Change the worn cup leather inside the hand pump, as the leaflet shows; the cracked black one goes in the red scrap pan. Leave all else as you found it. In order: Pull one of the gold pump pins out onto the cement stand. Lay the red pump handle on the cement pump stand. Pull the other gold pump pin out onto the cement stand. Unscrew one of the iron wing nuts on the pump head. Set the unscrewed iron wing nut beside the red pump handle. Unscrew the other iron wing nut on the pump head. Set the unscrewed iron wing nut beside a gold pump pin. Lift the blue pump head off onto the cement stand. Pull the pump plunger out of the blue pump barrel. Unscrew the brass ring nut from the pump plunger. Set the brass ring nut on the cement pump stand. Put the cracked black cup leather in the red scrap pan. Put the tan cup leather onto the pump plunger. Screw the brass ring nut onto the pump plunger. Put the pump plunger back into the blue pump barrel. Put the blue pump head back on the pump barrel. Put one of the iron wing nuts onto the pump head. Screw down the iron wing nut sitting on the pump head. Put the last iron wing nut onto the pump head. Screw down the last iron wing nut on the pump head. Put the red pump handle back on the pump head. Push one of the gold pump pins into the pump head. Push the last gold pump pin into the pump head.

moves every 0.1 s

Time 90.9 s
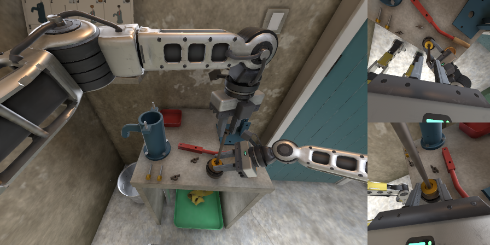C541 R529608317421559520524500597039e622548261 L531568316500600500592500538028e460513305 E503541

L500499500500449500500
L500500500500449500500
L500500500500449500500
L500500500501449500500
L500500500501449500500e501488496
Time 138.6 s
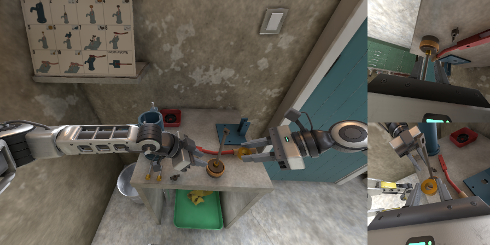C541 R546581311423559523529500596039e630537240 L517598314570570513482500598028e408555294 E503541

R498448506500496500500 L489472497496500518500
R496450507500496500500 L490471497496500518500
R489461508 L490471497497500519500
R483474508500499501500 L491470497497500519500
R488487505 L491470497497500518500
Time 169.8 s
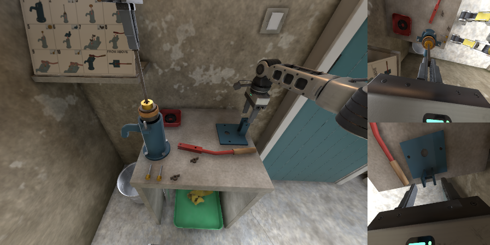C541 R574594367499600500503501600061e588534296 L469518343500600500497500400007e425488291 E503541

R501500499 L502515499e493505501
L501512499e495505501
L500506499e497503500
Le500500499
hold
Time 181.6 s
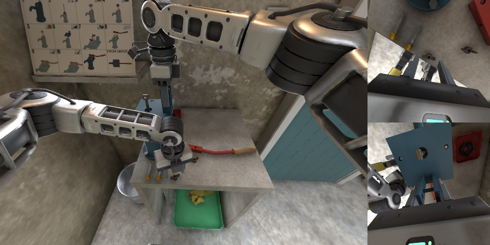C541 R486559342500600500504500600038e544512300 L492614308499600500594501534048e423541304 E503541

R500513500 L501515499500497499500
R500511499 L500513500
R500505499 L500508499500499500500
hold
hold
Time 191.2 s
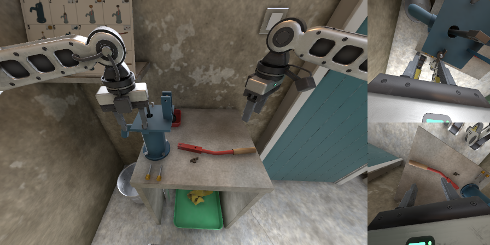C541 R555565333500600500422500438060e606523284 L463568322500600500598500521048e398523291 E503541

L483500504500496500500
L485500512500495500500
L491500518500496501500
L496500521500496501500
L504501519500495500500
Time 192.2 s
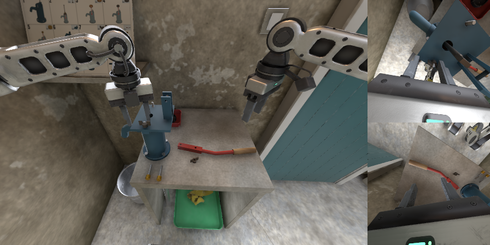C541 R555565333500600500422500438060e606523283 L465569328500600500593500537048e402523294 E503541

L506500478500497499500
L498500478500496499500
L491500485500496500500
L486500493499496500500e488498490
L483500502499496500500
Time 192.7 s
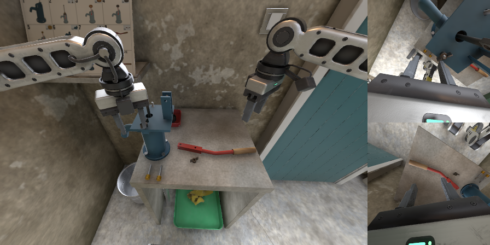C541 R555565333500600500422499438060e606522284 L462569321501600500590500543048e397523291 E503541

L483500509500496500500
L488501516500496501500
L493501520500495501500
L501500519500496500500
L508500514500496500500
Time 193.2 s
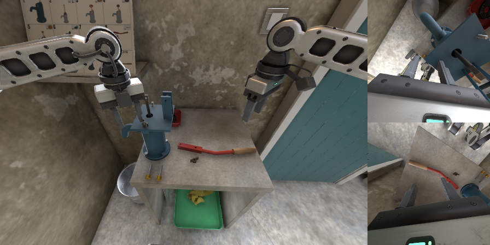C541 R555565333500600500422500438060e606522284 L459569329500600499587500550047e398523291 E503541

L514500506501496500500
L517500501501496500500
L514500500
L509500501
L508500503
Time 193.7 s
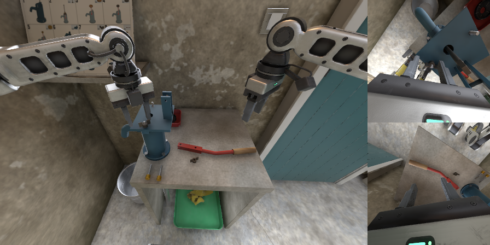C541 R555565333500600500422500438060e606522284 L465569330500600500584500554048e403523295 E503541

L509500504
L507501501500497500500
L505502497500495500500
L503502494500495500500
L503501495500496500500
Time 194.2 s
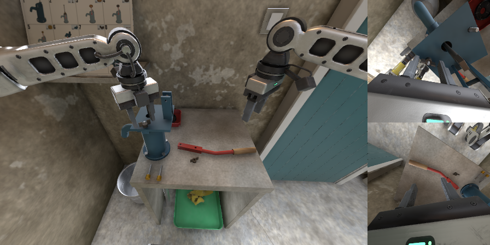C541 R555565333500600500422500438060e606522284 L468569329500600500581500559048e405523296 E503541

L502501497500497500500
hold
hold
L499500500500500500460
L499500500500500500460
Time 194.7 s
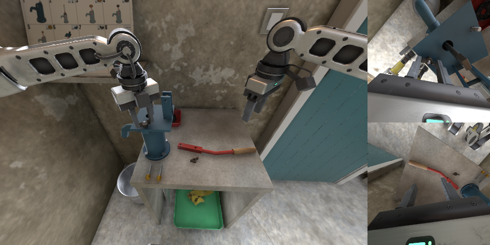C541 R555565333500600500422500438060e606522284 L469570329500600500580500561037e405523296 E503541

L500500500500500500463
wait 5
L500500500500523500500
L500500500500545500500e500500500
L500500500500553500500
L500500500500550500500
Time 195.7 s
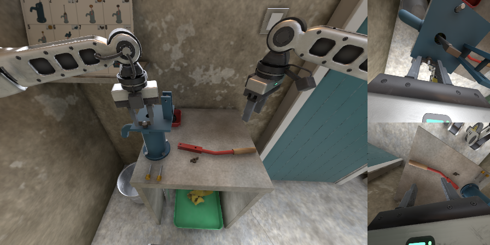C541 R555565333500600500422500438060e606522284 L469570329500600500599500511037e405523296 E503541

L500500500500531500500
L500500500500512500500
hold
hold
L500500500500501500511
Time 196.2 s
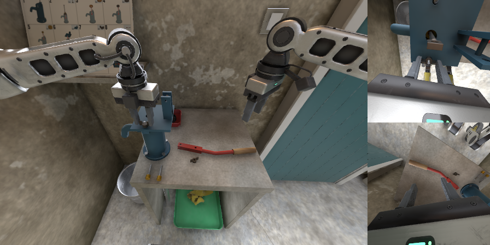C541 R555565333500600500422500438060e606523284 L469570329500600500599500484037e405524296 E503541

hold
hold
hold
hold
hold
L500489500
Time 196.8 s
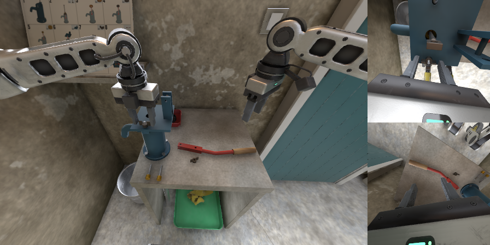C541 R555565333500600500422500438060e606522284 L469569329500600500599500484048e405524296 E503541

L503479500500499500500
L518480499500493500500
L533486499500487500500
L543493498499484500500e534489515
L547499498500483500500
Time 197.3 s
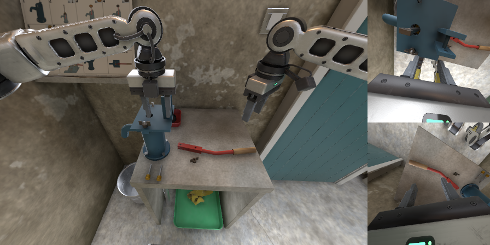C541 R555565333500600500422500438060e606522284 L484561328500600500600500504048e415518301 E503541

L548501498500482500500
L548501498500482500500
L547503498500482500500
L544508498501483500500
L531524499501488499500
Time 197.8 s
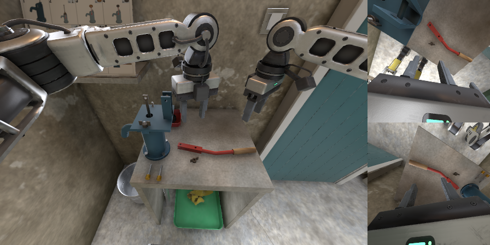C541 R555565333500600500422500438060e606522284 L509564327499600500593501536048e439517307 E503541

L516541500500494499500
L505550501
L501553500
L500553500
L500552500
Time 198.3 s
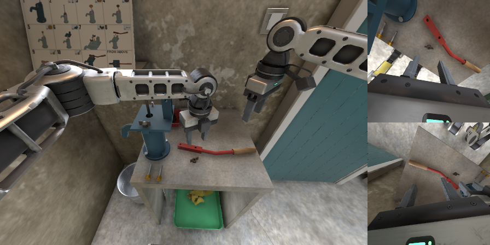C541 R555565333500600500422500438060e606522284 L512593327500600499592500539048e442530308 E503541

L500551500
L499548500
L499537500
L500525499
L500513500
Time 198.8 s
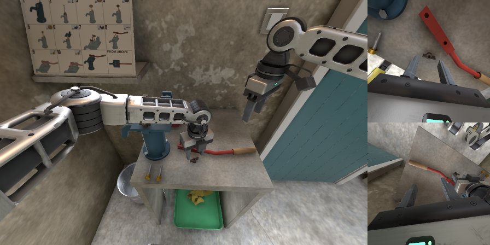C541 R555565333500600500422500438060e606522284 L512613327500600499592500539048e444542308 E503541

L501504500500499500500
hold
L500499500
hold
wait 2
L500506500
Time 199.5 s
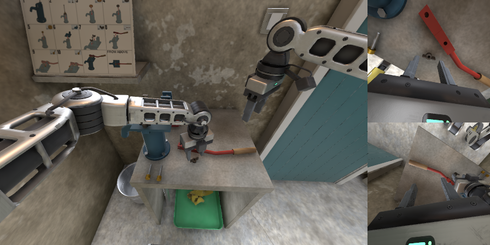C541 R555565333500600500422500438060e606522284 L512613327500600500592500540048e444542308 E503541

L500513500
L499515500
L499514500
L500508500
hold
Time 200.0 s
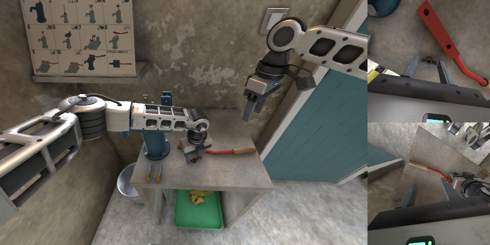C541 R555565333500600500422500438060e606522284 L512620327500600500592500540048e445546307 E503541

L500500500
L500500500500501500460
L500500500500501500460
L500500500500500500461
hold
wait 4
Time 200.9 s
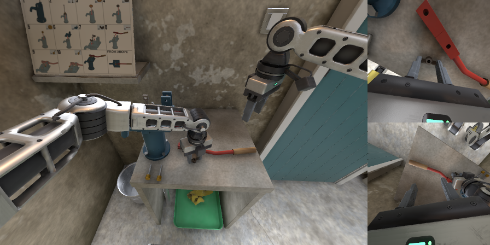C541 R555565333500600500422500438060e606522284 L512620327500600500592500539037e445546307 E503541

L500488500
L500474500
L500460500
L500451500
L500446500500500500500e495468502
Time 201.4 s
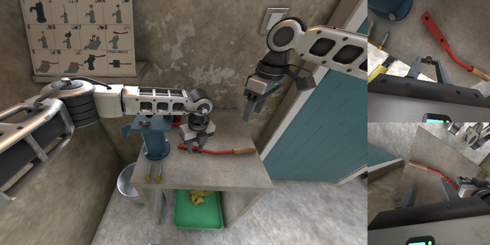C541 R555565333500600500422500438060e606522284 L512600327500600500592500539037e443537308 E503541

L500446500
L500446500
L500446499
L500446500
L500446501
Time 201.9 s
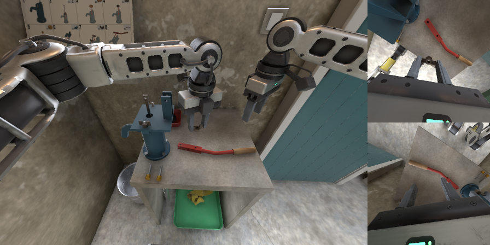C541 R555565333500600500422500438060e606523284 L511570327500600500592500539037e442521308 E503541

L499446501
L495448504500501500500
L484456512500503500500
L472466520500505500500
L463480527500507500500e480485494
